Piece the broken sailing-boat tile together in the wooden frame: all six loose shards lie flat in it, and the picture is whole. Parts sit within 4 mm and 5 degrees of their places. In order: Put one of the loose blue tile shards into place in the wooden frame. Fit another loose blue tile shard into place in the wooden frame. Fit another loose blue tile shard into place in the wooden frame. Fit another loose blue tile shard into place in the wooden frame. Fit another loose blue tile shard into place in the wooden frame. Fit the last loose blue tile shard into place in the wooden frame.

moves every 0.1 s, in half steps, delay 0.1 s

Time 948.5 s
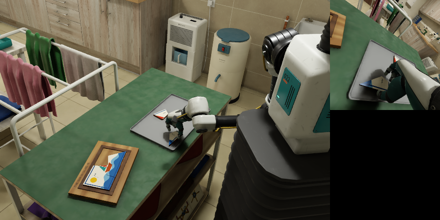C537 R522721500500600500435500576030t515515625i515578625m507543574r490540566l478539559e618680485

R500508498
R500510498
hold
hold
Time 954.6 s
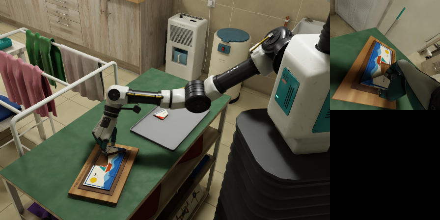C537 R456718468502600500459501409024t515520625i515573625m507544566r490541559l479540553e540658479

R504502500
hold
R504498496
R504498494
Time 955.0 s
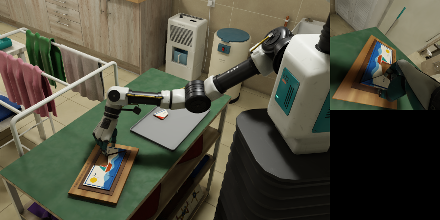C537 R456719468502600500459501409024t515520625i515573625m507544566r490541559l479540553e540658479

R506500494502500498500
R504500494506500498500
R502500494508500497500
hold
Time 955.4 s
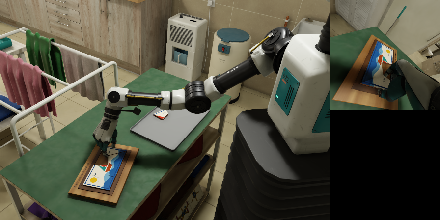C537 R456719467503600502459503409024t515520625i515573625m507544566r490541559l479540553e539658478

hold
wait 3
Rt500504500i501497500
Rt500501500i500499500
Rt500498500i500502500
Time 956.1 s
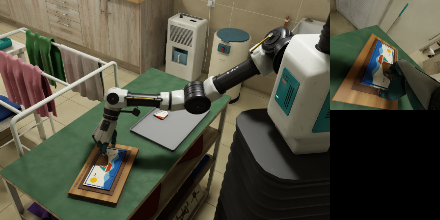C537 R456720467503600504459505409024t514520625i515573625m507544566r490541559l479540553e539658477

Rt500497500i500503500
hold
Ri500501500m500500501r500500501l500500501
R504494500m500499504r500500502l500500503
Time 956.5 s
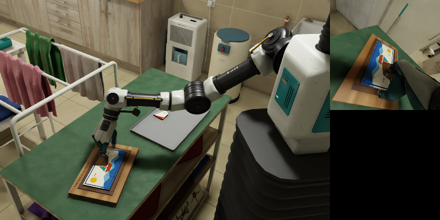C537 R456720467503600504459505409028t514517625i515576625m507544566r490541559l479540553e539658477

R502488500m500500506
R502482498t501500500m500500506r500500502l500500503
R502478498r500500502
R504482498l500500502
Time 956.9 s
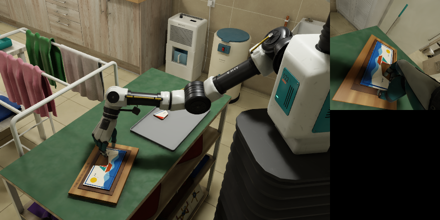C537 R456718467503600504459505409028t515517625i515576625m507544573r490541562l478540557e539658477

Rr500500502
Rm499500501r500500502
Rl500499501
Rr500500502
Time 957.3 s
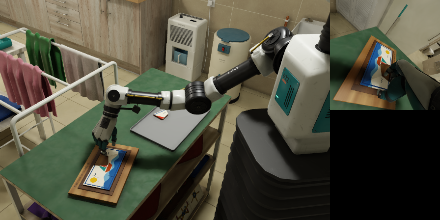C537 R456716467503600504459505409028t515517625i515576625m506544574r490541564l478540558e540658478

R504496500t500496500i500505500l501499501
R511494511500508500500r500499501
R522492526500520500500
R538492549500538500500
R552494568498554500500
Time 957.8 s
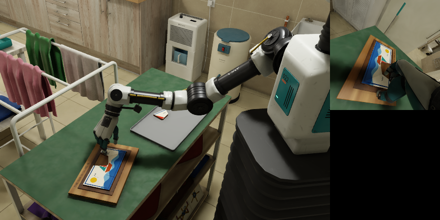C537 R458716469504600504454505412034t515513625i515581625m506544574r490540566l479539559e543661480

R565496585498564502500
R572496595498572502500
R576498598500576502500
R576496596500578502500
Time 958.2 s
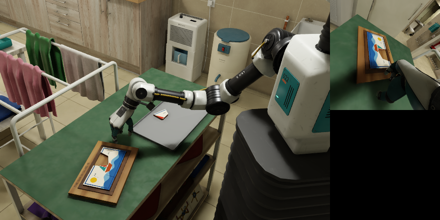C537 R468715483504600502425504434034t515513625i515581625m506544574r490540566l479539559e564671496

R574496596500576502500
R574496598500576502500
R574498598500578502500
R574498598500578502500
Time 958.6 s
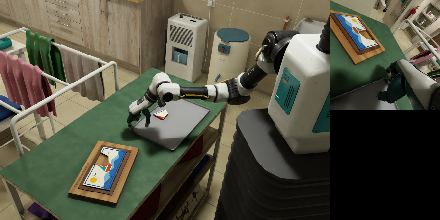C537 R485715506503600500401503488034t515513625i515581625m506544574r490540566l479539559e587670513

R572498595502576502500
R565500589502570502500
R558506580502564500500
R547512566502552500500
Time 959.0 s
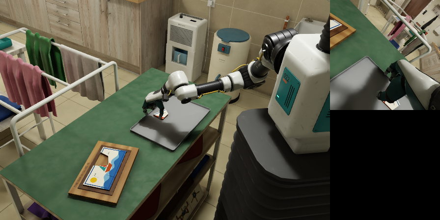C537 R499715526501600499408501540034t515513625i515581625m506544574r490540566l479539559e602660527

R536516547502540500500
R525516532502528500500
R511510515
hold
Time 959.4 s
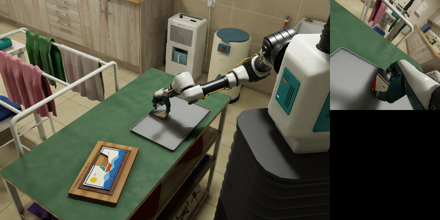C537 R507718537500600500424500565034t515513625i515581625m506544574r490540566l479539559e606655531

R500498500
hold
R500496498500502500500
hold
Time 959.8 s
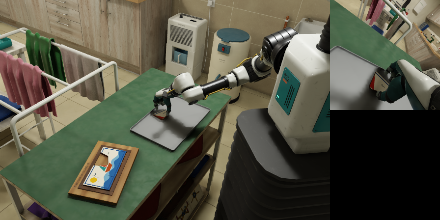C537 R508719538500600500425500566034t515513625i515581625m506544574r490540566l479539559e606655531

R500498496500500500500
hold
hold
R498500498
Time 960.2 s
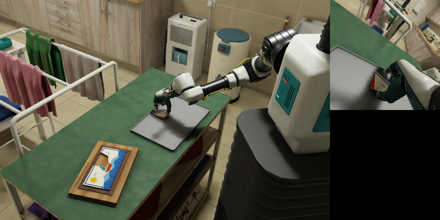C537 R508719537500600500425500567034t515513625i515581625m506544574r490540566l479539559e606656531

R498502498
R498506496
R498506496
R498508498
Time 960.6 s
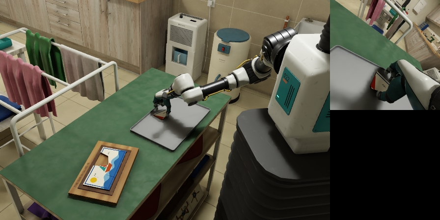C537 R508720537500600500425500567034t515513625i515581625m506544574r490540566l479539559e606657530

R498508498
R500508498
R500506498
R500508498
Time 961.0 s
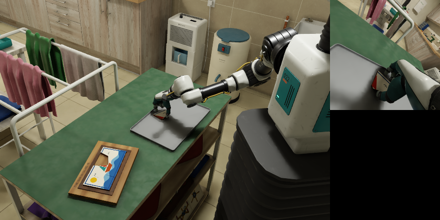C537 R507722537500600500425500567034t515513625i515581625m506544574r490540566l479539559e606659528

R498508498
hold
R500500498
hold
Rt500500499
hold
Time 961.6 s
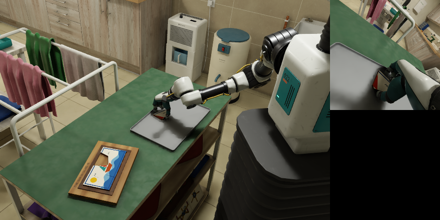C537 R507724537500600500425500567035t515513624i515581625m506544574r490540566l479539559e606660527

Rt500506500i500495500
Rt500505500
Ri500495500
Rt500504500i500495500
Ri500495500
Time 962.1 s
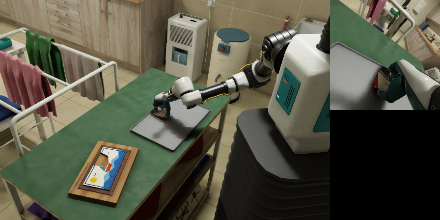C537 R507724537500600500425500567029t515517624i515578625m506544574r490540566l479539559e606660527

Rt500499500i500499500
Rt501503499i501495499m501500499
Rt501506499i501493499m501500497r500500497l500500497
hold
Rt500506500m500500497r500500497
Ri500493500m500500497r500500497l501501498
R500498496m500500497l501501498
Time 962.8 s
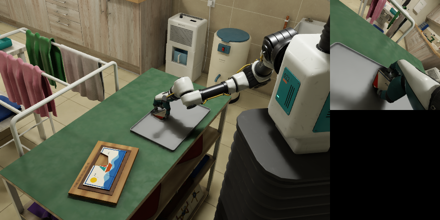C537 R507724537500600500425500567027t515518624i515577625m507544571r491540562l479539556e606660527

R500492498t500506499m500500497r500500497l500501498
R500484496
R493470491500498498500i501493499m500500497r499501498l500501498
R486458481500496498500
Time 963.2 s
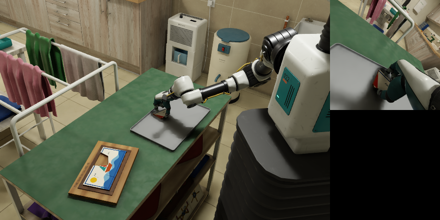C537 R507722537500600500425500567027t515518624i515576626m507544567r491540559l479540554e606659528

R469456458500490500500
R451462434500484498500r500502499
R432476407498476498500
R419488390498472498500
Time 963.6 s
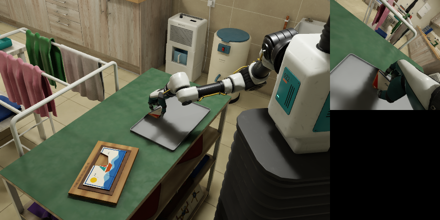C537 R500715528501600499420501560027t515518624i515576626m507544565r490542558l479541553e601662525

R414496382498470496500
R412498379500470496500
R414498380500468498500
R416498382500470498500
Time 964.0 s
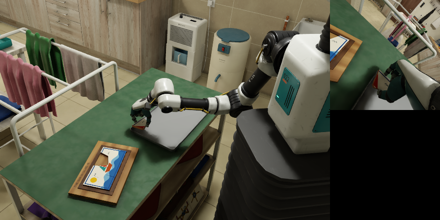C537 R483714504504600499409504542027t515518624i515576626m507544565r490542558l479541553e585677498

R416496382500470498500
R414496380498470498500
R416496382498470498500
R419498386500470498500
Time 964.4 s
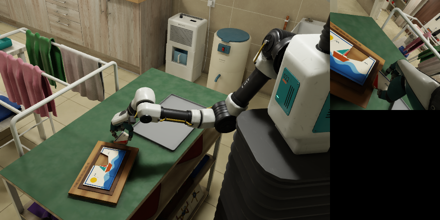C537 R465714480506600499402507521027t515518624i515576626m507544565r490542558l479541553e567677475

R430500397500474498500
R441504414500478498500
R459508437500484500500
R473508458500490500500
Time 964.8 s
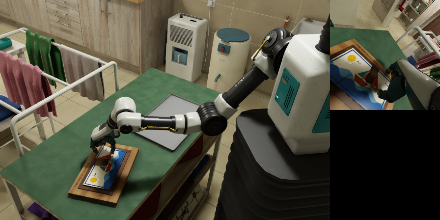C537 R451715460509600500400509503027t515518624i515576626m507544565r490542558l479541553e552669461

R488504479
R497498492498498502500
hold
hold
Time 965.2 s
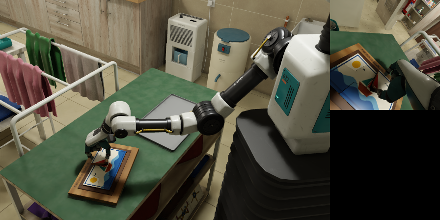C537 R448717456509600500400509500027t515518624i515576626m507544565r490542558l479541553e548665457

hold
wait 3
R502496500502502502500
R502496500502502504500
R502500498
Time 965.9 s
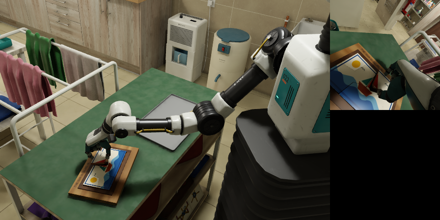C537 R448717456508600500400508500027t515518624i515576626m507544565r490542558l479541553e548665458

R502502498
R502504498
R502502498
R504500498
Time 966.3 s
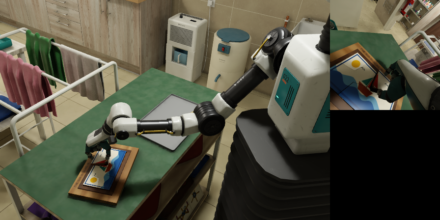C537 R448718456507600501400507501027t515518624i515576626m507544565r490542558l479541553e549666457

R506498498
R510498497
R512498497
R514498497
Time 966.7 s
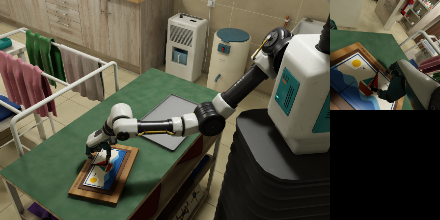C537 R449718456507600501400507501027t515518624i515576626m507544565r490542558l479541553e549666457

R512498497500500498500
R506498498500500496500
hold
hold
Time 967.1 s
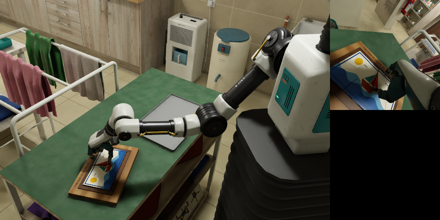C537 R450719455508600500400508501027t515518624i515576626m507544565r490542558l479541553e550667457

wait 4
Rt500504500i500496500
Rt500501500i500499500
Rt500498500i500502500
Rt500498500i500503500
Rt500498500
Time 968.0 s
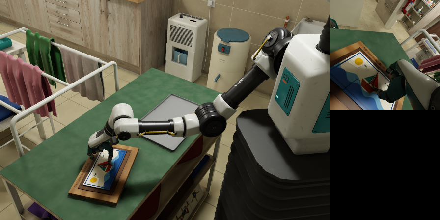C537 R450719455509600500400509501029t515517624i515577626m507544565r490542558l479541553e550667457

Rt500499500
R502496500
R502492500
R502486498i500502500
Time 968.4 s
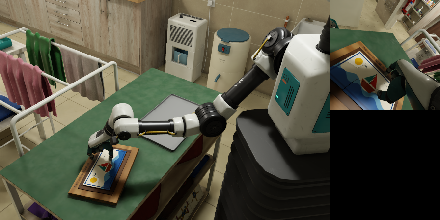C537 R450718456509600500400509501031t514515624i515579626m507544565r490542558l479541553e550667457

R502482498i500501500m500500503r500500502l500499502
R502484498i500500499m500500506r500500504
Ri500499500m500500506l501498503
R502494498m500500505r500500503l501498503
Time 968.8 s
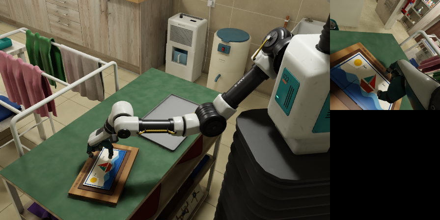C537 R450716456509600500400509501031t514515624i515579625m507544570r490542560l478540555e550667457

hold
Rm500500502r500500502l500500502
Rt500495500i500505500r500500502
R504490498t501483500i500516500l500500502
R504480496502500500500i500516500r500499501
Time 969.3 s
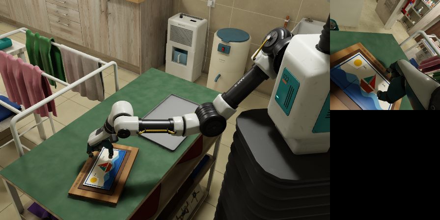C537 R450716455509600500400509501036t514512624i515582626m507544574r490542564l479539558e550667457

R506466494502500498500l500500501
R507454491t500496500r500499501
R509442489500502498500
R513434489502502498500r500499501
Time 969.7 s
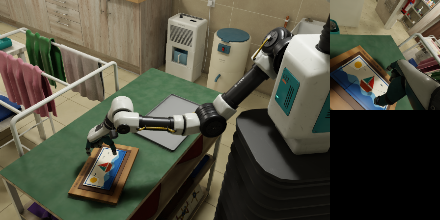C537 R451709455510600501400510501057t515498624i515596626m507544574r490541565l479539559e550666456

R517430491502502498500
R521432492502502496500
R522438494500502496500
R520446494
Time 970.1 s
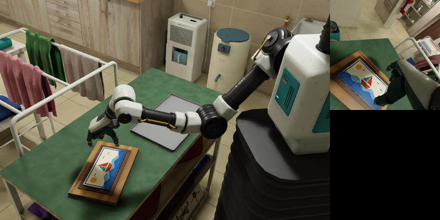C537 R455696453512599502401512503057t515498625i515596626m507544574r490540566l479539559e550666454

R516460495500502498500
R512472497
R508484497
hold
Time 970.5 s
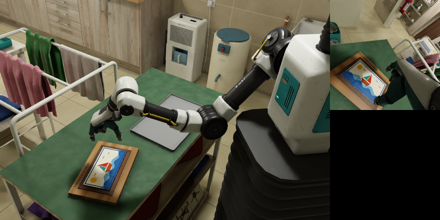C537 R457689452513599501401513504057t515498625i515596626m507544574r490540566l479539559e549665452

hold
hold
hold
hold
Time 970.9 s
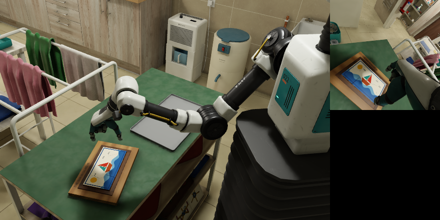C537 R457689452513599501401513504057t515498625i515596626m507544574r490540566l479539559e550665452

hold
hold
hold
hold
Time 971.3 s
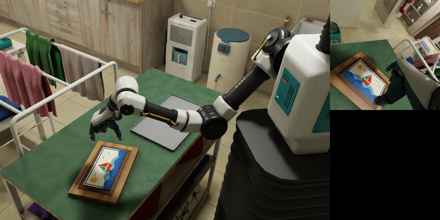C537 R457689452513599501401513504057t515498625i515596626m507544574r490540566l479539559e550665452

done
